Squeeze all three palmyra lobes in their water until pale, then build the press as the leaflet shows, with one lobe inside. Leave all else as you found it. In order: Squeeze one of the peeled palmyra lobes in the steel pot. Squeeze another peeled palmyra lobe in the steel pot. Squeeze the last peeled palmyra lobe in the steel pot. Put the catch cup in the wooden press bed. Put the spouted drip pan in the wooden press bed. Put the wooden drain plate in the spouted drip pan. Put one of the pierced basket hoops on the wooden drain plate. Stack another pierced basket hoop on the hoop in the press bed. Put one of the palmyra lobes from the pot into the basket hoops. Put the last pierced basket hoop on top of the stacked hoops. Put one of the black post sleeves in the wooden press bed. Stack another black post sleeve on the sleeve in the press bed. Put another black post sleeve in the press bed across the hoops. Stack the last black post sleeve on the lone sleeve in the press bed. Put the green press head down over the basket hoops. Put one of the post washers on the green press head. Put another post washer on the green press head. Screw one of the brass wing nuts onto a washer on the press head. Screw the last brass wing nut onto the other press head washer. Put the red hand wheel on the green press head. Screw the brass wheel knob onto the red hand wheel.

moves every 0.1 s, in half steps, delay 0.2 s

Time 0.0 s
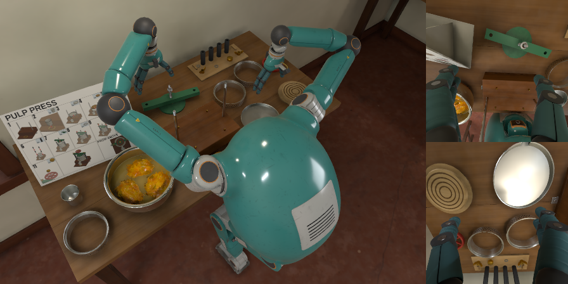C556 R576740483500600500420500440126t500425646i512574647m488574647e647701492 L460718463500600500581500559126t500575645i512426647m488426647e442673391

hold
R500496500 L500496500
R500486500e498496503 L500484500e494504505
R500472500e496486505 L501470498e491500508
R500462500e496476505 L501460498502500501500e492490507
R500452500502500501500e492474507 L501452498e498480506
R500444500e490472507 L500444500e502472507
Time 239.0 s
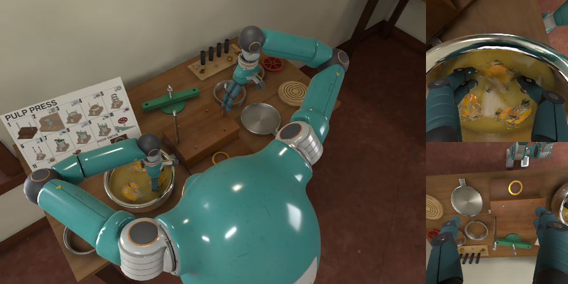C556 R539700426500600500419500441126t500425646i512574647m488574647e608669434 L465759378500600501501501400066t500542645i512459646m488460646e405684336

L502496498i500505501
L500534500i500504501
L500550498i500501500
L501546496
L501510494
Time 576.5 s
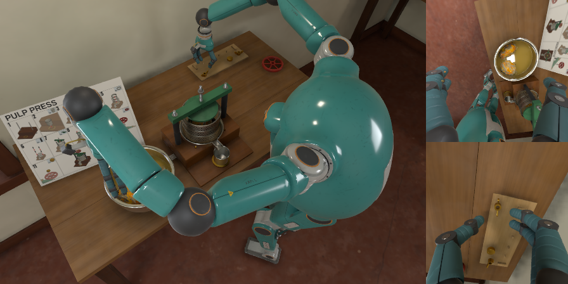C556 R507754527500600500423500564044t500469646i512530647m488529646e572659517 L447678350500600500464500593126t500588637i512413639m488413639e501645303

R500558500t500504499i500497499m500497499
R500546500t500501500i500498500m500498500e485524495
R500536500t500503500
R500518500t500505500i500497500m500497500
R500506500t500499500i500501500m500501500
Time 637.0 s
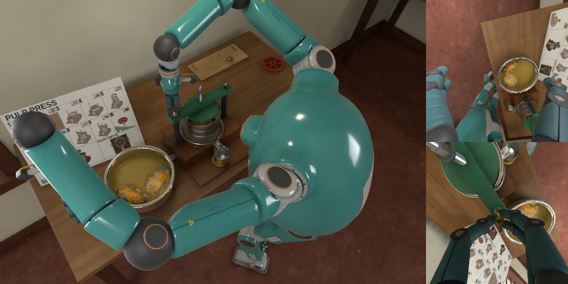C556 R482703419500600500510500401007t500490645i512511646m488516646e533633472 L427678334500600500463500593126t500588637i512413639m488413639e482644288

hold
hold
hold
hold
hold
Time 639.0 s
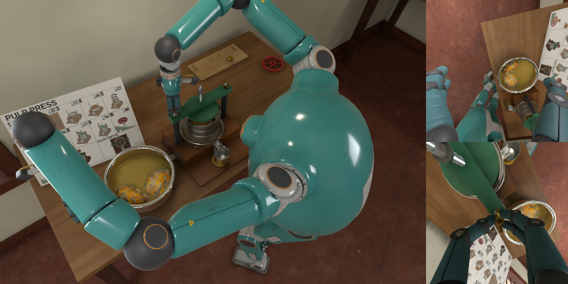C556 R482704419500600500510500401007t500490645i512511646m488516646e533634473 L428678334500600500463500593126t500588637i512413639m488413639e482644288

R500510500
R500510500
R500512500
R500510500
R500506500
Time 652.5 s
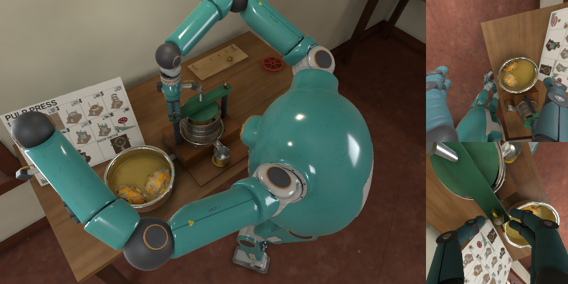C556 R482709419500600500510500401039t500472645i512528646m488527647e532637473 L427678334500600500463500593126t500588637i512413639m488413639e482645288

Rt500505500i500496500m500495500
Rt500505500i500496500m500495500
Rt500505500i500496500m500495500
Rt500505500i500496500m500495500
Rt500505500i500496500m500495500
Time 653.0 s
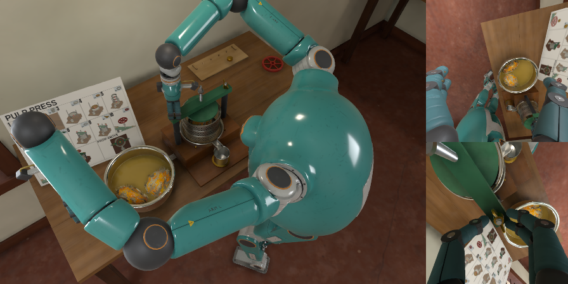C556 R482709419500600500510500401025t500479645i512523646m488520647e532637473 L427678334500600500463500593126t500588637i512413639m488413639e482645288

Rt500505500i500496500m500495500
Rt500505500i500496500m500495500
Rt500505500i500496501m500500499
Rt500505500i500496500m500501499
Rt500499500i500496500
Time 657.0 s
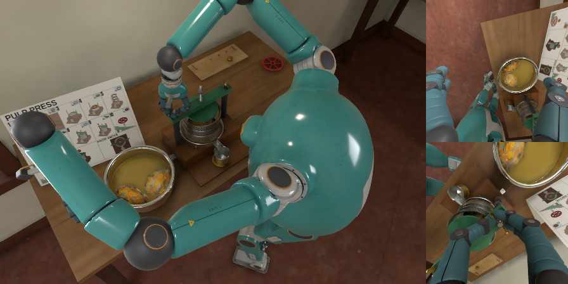C556 R483709417499600500400499507002t500491644i512503643m488518646e535624464 L428678334500600500463500593126t500588637i512413639m488413639e482645288

Rt500499500i500501500m500501500
Rt500498500i500502500m500502500
Rt500497500i500504500m500503500
Rt500497499i500505500m500504500
Rt500487500i500516502m500511500
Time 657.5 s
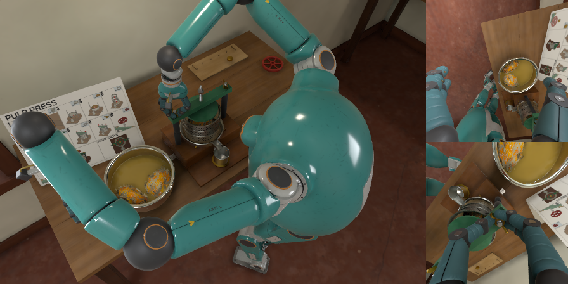C556 R482709417499600500400499507008t500488645i512505644m488520646e535624464 L427678334500600500463500593126t500588637i512413639m488413639e482645288

Rt500487500i500517502m500508500
R500500500t500490501i500515502m500504500
Rm500497500
Ri500504501m500495500
hold
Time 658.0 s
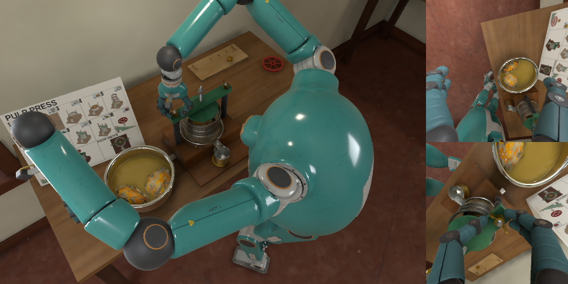C556 R482709417499600500400499507033t500475645i512522646m488528646e535624464 L427678334500600500463500593126t500588637i512413639m488413639e482645288

R500496500
R500476500
R500456500
R500440500
R501432502
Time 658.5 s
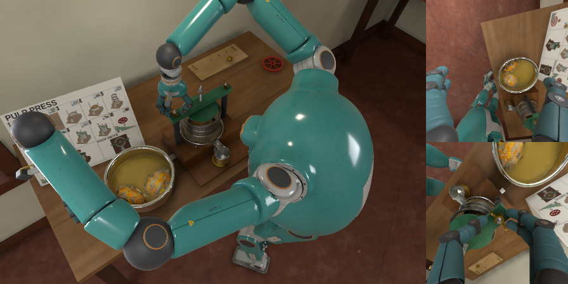C556 R482705417499600500400499507032t500475645i512524646m488524646e536623464 L427678334500600500463500593126t500588637i512413639m488413639e482645288

R501442502
R502456499
R502478499
hold
R498500501
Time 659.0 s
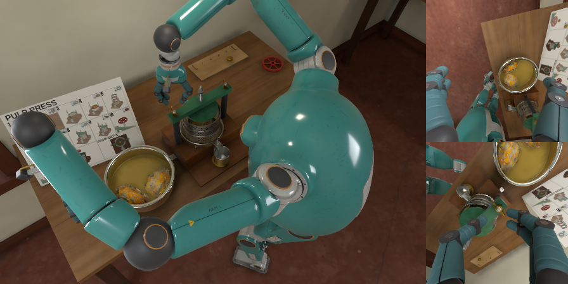C556 R483692417499600500400499507032t500475645i512524646m488524646e540619464 L428678334500600500463500593126t500588637i512413639m488413639e482645288

hold
R501498502500502500500t500495500i500505500m500505500
R507490512500512500500t500487500i500513500m500513500e514486501
R515476526500528500500t500479500i500521500m500521500
R522462540500544500500t500475500i500526500m500526500
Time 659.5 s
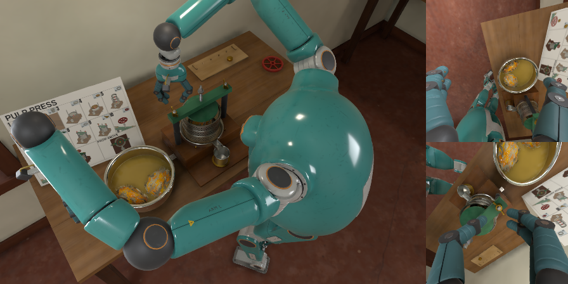C556 R483691418500600500401499511041t500470645i512528647m488528647e541618464 L427678334500600500463500593126t500588637i512413639m488413639e482645288

R528458553500556500500t500476500i500528500m500528500e546482536
R531464560500562500500t500472500i500526500m500527500e545490544
R534476566499562498500t500480501i500521500m500521500
R537488573499562498500t500487500m500514499e548502553
R539496574501562497500t500493499i500507499e551506554
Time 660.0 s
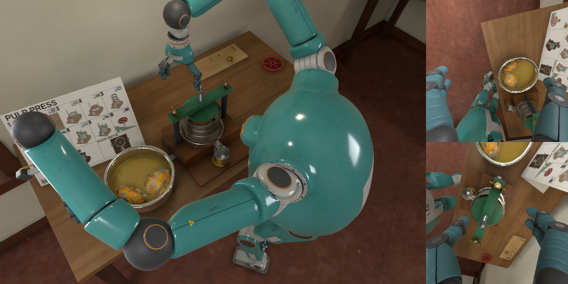C556 R490682433499600500418499558117t500432646i512566647m488566647e553614474 L427678334500600500463500593126t500588637i512413639m488413639e482645288

R534500566502564499500t500495499
R529502555502564499500t500498499m500501500e537510537
R529498555500564500500
R530500561499564498500e543516540
R529500555499564498500e537516534
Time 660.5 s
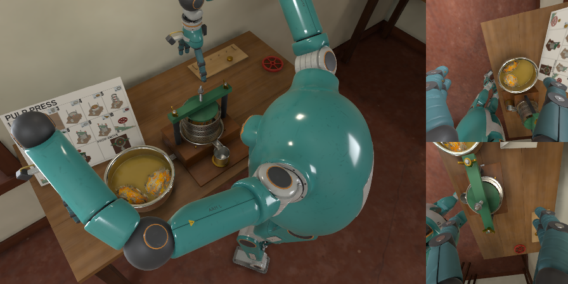C556 R499681450500600500464500593126t500426645i512573646m488573646e565616486 L427678334500600500463500593126t500588637i512413639m488413639e482644288

R524506546500562500500
R521520541502554499500
R519538538502544499500e521520525
R514546524500530500500e510528526
R506542510500518500500e501522518
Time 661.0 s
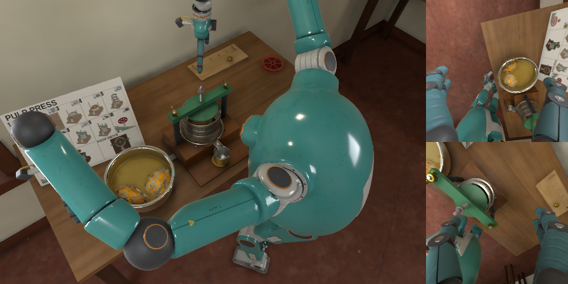C556 R506685462500600500516500599126t500426645i512573646m488573647e574620494 L428678334500600500463500593126t500588637i512413639m488413639e482645288

R499524503500508500500
hold
hold
hold
B499500499
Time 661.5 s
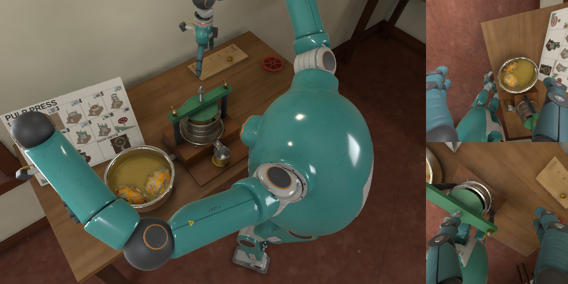C556 R507691463500600500524500597126t500426645i512573646m488573647e574623496 L428678334500600500463500593126t500588637i512413639m488413639e482645288

B495499490
R502500499 B487497473
B478496455
B472495443
B470495438
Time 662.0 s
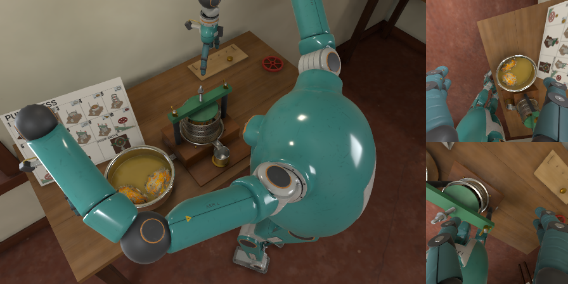C556 R518691468500600500531500595126t500426645i512573646m488573647e587623495 L429679344500600500470500595126t500588637i512413639m488413639e480645294

B471495441
B476496451
B484497467
B494499486
hold
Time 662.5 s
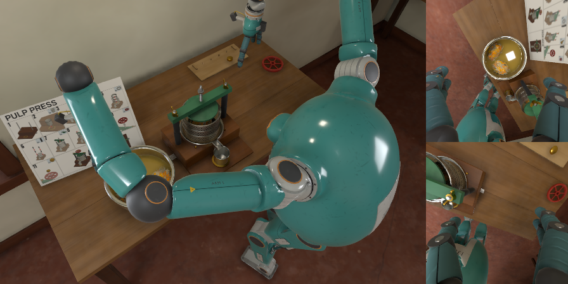C556 R551691474500600500548500588126t500426645i512573646m488573647e624623488 L441678370500600500489500599126t500588637i512413639m488413639e480645312

hold
hold
hold
hold
hold
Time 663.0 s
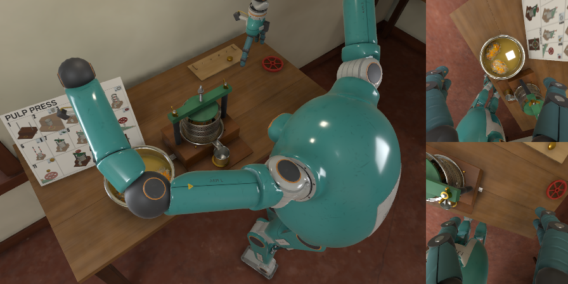C556 R551691474500600500549500587126t500426645i512573646m488573647e624623488 L440678371500600500489500599126t500588637i512413639m488413639e480645312

hold
hold
hold
R507506524
R515514552
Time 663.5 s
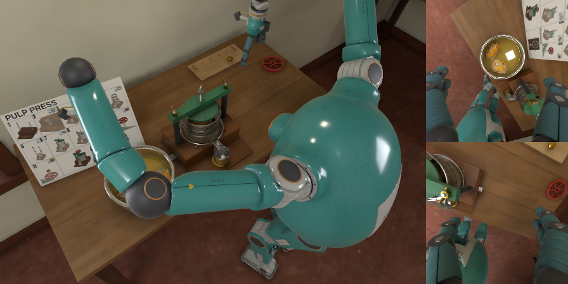C556 R551691474500600500549500587126t500426645i512573646m488573647e624623488 L440678371500600500489500599126t500588637i512413639m488413639e480645312

R524522584
R531526605
R533528613e534530517
R533528613e525528514
R532530615e518526513
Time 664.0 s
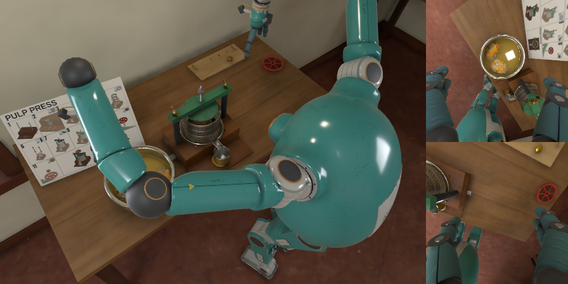C556 R557697496500600499549500587126t500426645i512573646m488573647e631631493 L440678371500600500489500599126t500588637i512413639m488413639e480645312

R535534612e511528514
R538538609e508524511
R542550602
R548566591501502501500
R550576577
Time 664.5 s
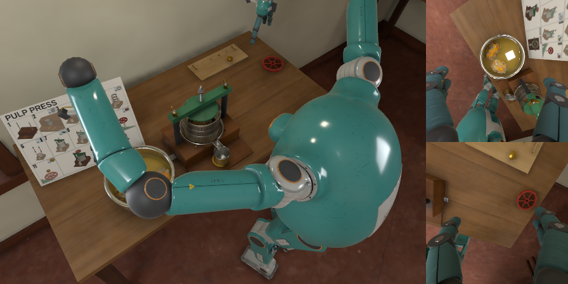C556 R567707526500600499548500588126t500426645i512573646m488573647e634638496 L440678371500600500489500599126t500588637i512413639m488413639e480645312

R553588563
R555594550
R558600541501500499500
R556600537
R552594533
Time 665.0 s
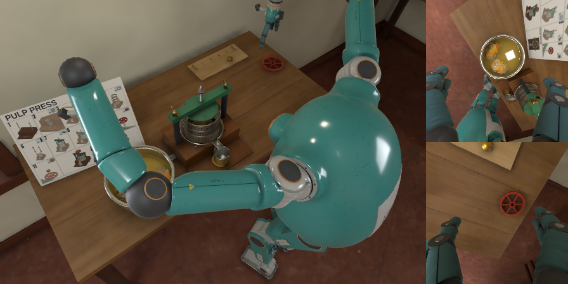C556 R581731542500600500549500587126t500426645i512573646m488573647e638648500 L440678371500600500489500599126t500588637i512413639m488413639e480645312

R544580527
R534562520
R524544513
R513522507
hold
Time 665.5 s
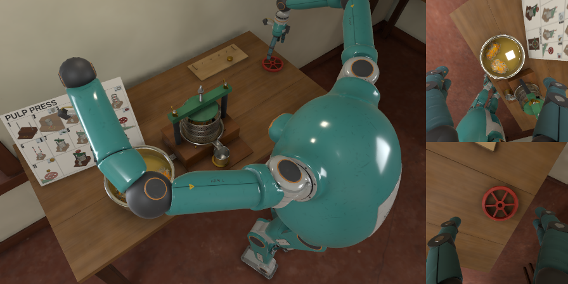C556 R592750549500600500549500587126t500426645i512573646m488573647e639657502 L440678371500600500489500599126t500588637i512413639m488413639e480645312

hold
hold
hold
R501522501t500501500i500499500
R501544501t500505501i500496501m500497501
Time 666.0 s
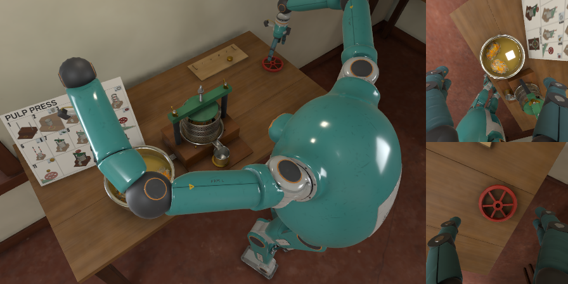C556 R593751549500600500549500587126t500426645i512573646m488573647e639657502 L440678371500600500489500599126t500588637i512413639m488413639e480645312

R500562500t500501500i500498500m500498500
R499568501
R499562501t500499500
R501546501
R500534500
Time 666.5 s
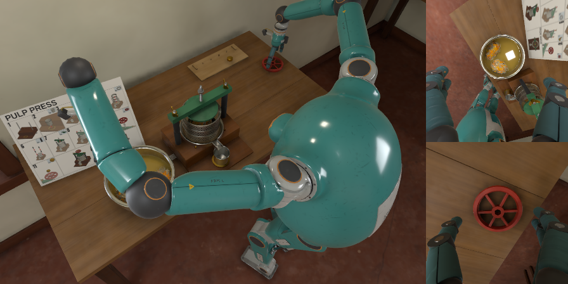C556 R593766549500600500549500587126t500428645i512571647m488571647e634665504 L440678371500600500489500599126t500588637i512413639m488413639e480645312

R500526500
R499516499
hold
hold
hold
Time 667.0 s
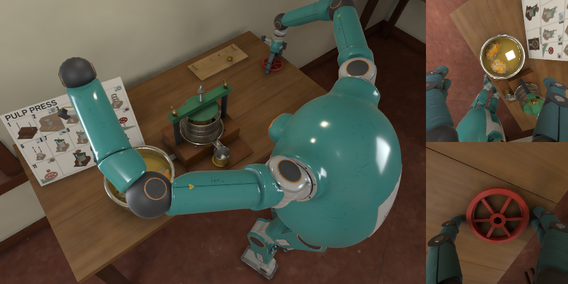C556 R593772549500600500549500587126t500428646i512571646m488571647e633668505 L440678371500600500489500599126t500588637i512413639m488413639e480645312

hold
hold
hold
R500498500
hold
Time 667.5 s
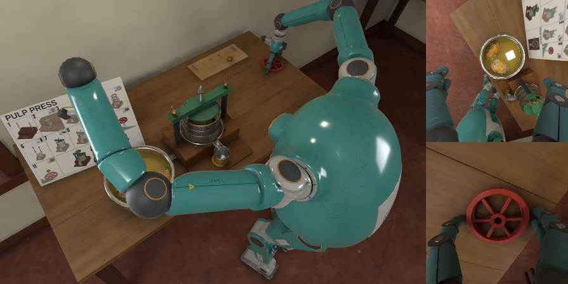C556 R593772549500600500549500587126t500428646i512571646m488571647e633668505 L440678371500600500489500599126t500588637i512413639m488413639e480645312

hold
hold
Rt500505500i500495500m500495500
hold
Ri500495500m500495500
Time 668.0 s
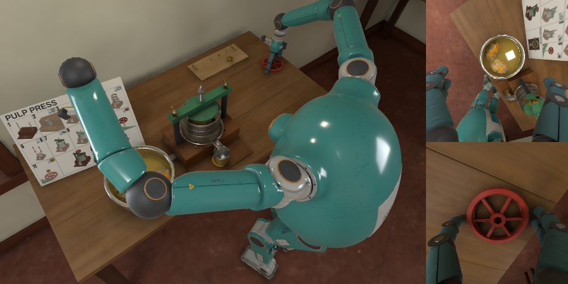C556 R593772549500600500549500587124t500429646i512570647m488570647e633668504 L440678371500600500489500599126t500588637i512413639m488413639e480645312

Rt500503500i500495500m500496500
Rt500503500i500495500m500496500
Ri500495500m500496500
Rt500503500i500495500m500496500
Rt500503500i500499500m500496500
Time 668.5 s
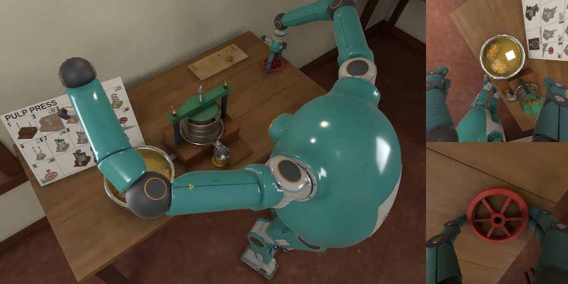C556 R593772549500600500549500587110t500435646i512561647m488562647e633668504 L440678371500600500489500599126t500588637i512413639m488413639e480645312

Rt500503500i500501500m500496500
Rt500498500m500500499
Rt500510501i500490501m500492501
Rt500523502i500480502m500482502
Rt500534500i500473500m500474501
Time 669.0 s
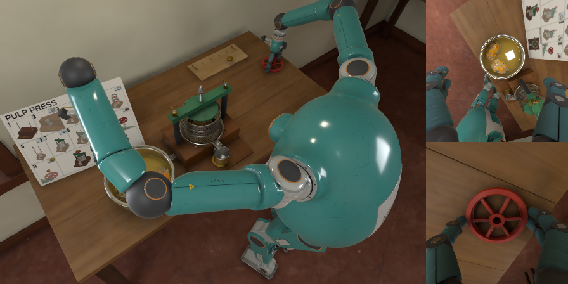C556 R593772549500600500549500587106t500437646i512560647m488560646e633668504 L440678371500600500489500599126t500588637i512413639m488413639e480645312

hold
Rt500534499i500474500m500474500
hold
Ri500474500
hold
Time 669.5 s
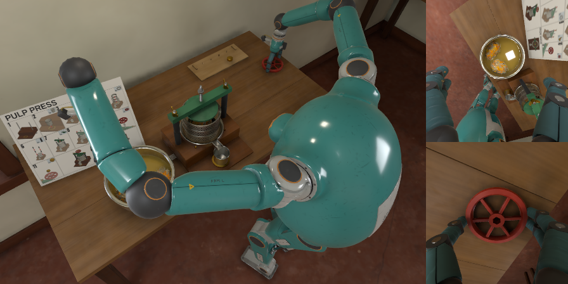C556 R593772549500600500549500587102t500439646i512557647m488558647e633668504 L440678371500600500489500599126t500588637i512413639m488413639e480645312

hold
R499474501e504478496
R494444497501498501500
R476422484501490501500
R459414470500482500500
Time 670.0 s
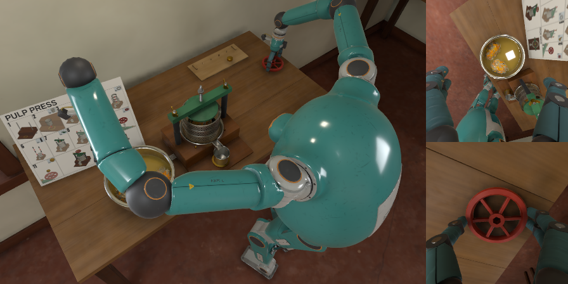C556 R592766549499600500549500587102t500439646i512557647m488558647e634664504 L440678371500600500489500599126t500588637i512413639m488413639e480645312

R439408461499476499500
R431408456499472499500e490454490
R427408452500470500500
R430408452500470500500
R430408452500470500500
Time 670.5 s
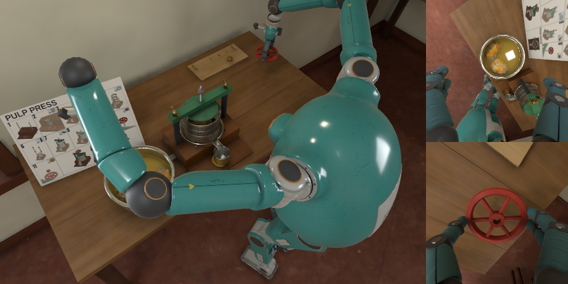C556 R577742539499600500528500596102t500439646i512557647m488558647e634652501 L440678371500600500489500599126t500588637i512413639m488413639e480645312

R430408452500472500500
R430408452499472499500e462464490
R428408453499470499500e456462487
R428408450500470500500e455464486
R428412444499470501500e452470486
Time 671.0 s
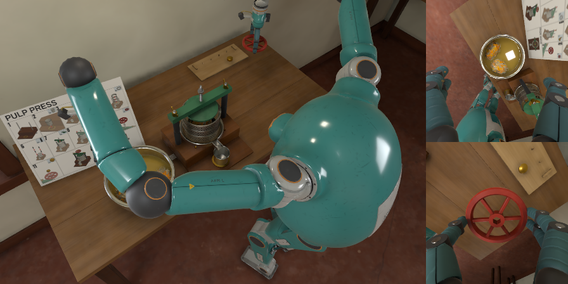C556 R558718526500600501501499600102t500439646i512557647m488558647e626643499 L440678371500600500489500599126t500588637i512413639m488413639e480644312

R431420436499468501500e452470483
R433428426500466500500e449470480
R434438416500464500500e449470477
R437450405500462500500e451472476
R443460396500460500500e452474474
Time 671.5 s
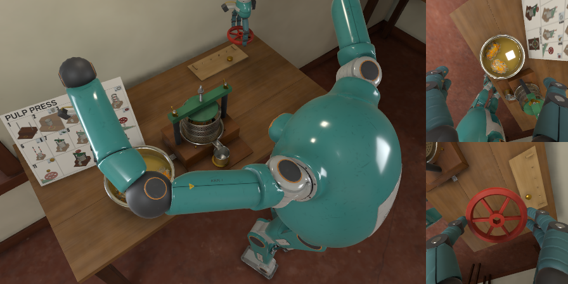C556 R539697508500600500471500596102t500439646i512557647m488558647e613635494 L440679371500600500489500599126t500588637i512413639m488413639e480645312

R445470391500460500500e452480474
R450478389499462499500e451484473
R448474388499462501500e446482469
R447474387499460501500e441480460
R447478387500460500500
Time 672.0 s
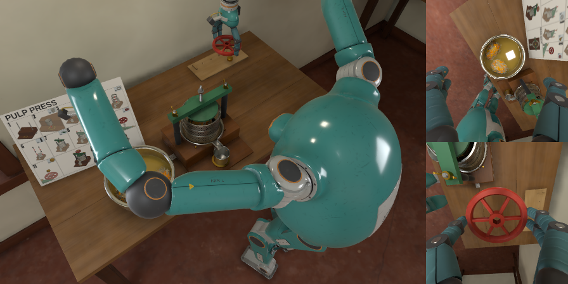C556 R525689479500600500438500579101t500439646i512557647m488558647e600629486 L440678371500600500489500599126t500588637i512413639m488413639e480644312

R450480389500462500500
R450474389499462501500
R455478398499464501500e439492447
R459482411500470500500e447492446
R468486431500476500500e461494455
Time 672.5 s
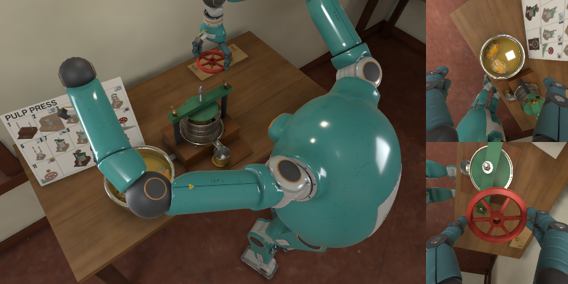C556 R511683450500600500415500552101t500439646i512557647m488558647e582627473 L440678371500600500489500599126t500588637i512413639m488413639e480645312

R479492450500482500500
R489494477
R497494494499498501500
hold
hold
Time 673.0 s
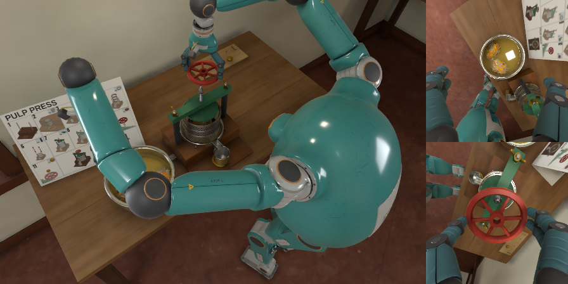C556 R506681439500600500408500540101t500439646i512557647m488558647e576626466 L440678371500600500489500599126t500588637i512413639m488413639e480645312

R492518489500502500500
R483536477
R485542479
R492538489500502500500
R499532496
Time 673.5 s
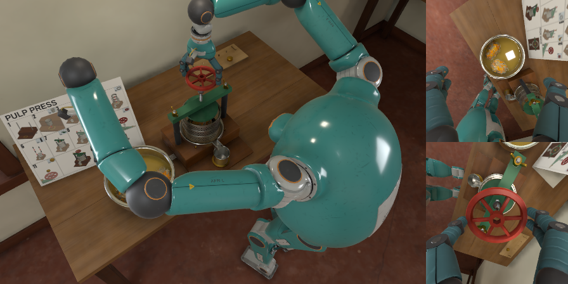C556 R504687435500600500409500541101t500439646i512557647m488558647e573629465 L440678371500600500489500599126t500588637i512413639m488413639e480645312

R500524500
R500512500
R500504500
hold
hold
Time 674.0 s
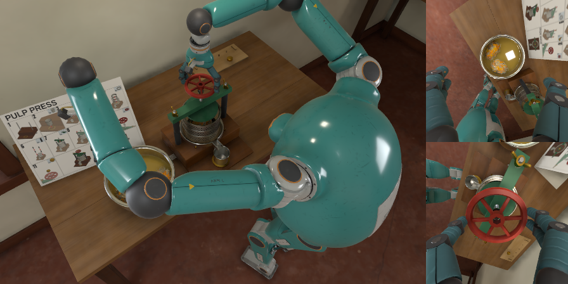C556 R503693435500600500409500541101t500439646i512557647m488558647e572631466 L440678371500600500489500599126t500588637i512413639m488413639e480645312

hold
hold
R500500500
R500504500
R501508499
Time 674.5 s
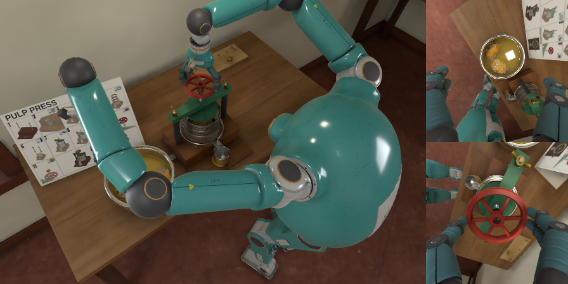C556 R504693435500600500409500541101t500439646i512557647m488558647e572631466 L440678371500600500489500599126t500588637i512413639m488413639e480645312

R501510499
R500510500
R499508501
R500508500
R500508500
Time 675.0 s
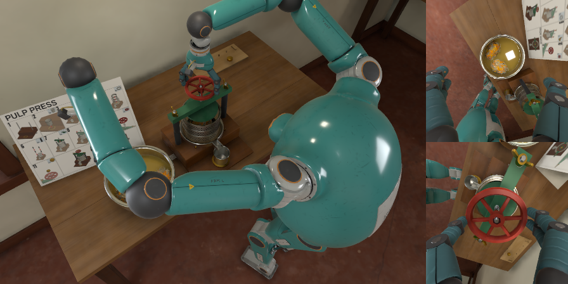C556 R504695435500600500409500542101t500439646i512557647m488558647e571632467 L440678371500600500489500599126t500588637i512413639m488413639e480645312

R500510500e499496496
R500510500e499496496
R500498500e500504503
Re497506503
hold
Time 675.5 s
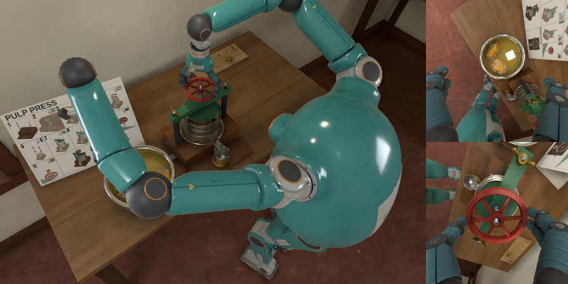C556 R504697435500600500409500541101t500439646i512557647m488558647e571632467 L440678371500600500489500599126t500588637i512413639m488413639e480645312

hold
hold
hold
hold
R500500500t500529500i500477500m500478500
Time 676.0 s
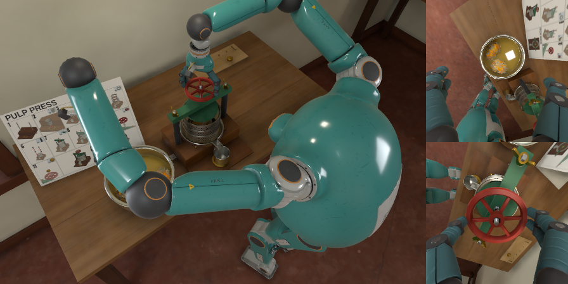C556 R503697435500600500409500541101t500439646i512557647m488558647e571632467 L440678371500600500489500599126t500588637i512413639m488413639e480645312

Rt500512501i500491501m500491501
Rt500499500i500501500m500501500
Rt500498500i500502500m500502500
Rt500497500i500503500m500503500
Rt500497500i500504500m500504500
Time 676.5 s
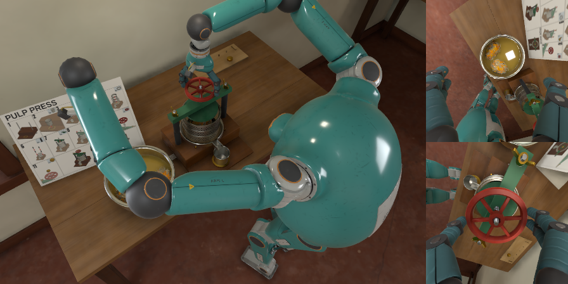C556 R503697435500600500409500541106t500437646i512559647m488560647e571632467 L440678371500600500489500599126t500588637i512413639m488413639e480645312

Rt500492500i500509500m500509500
Rt500494500
Rm500505500
hold
Rt500501500
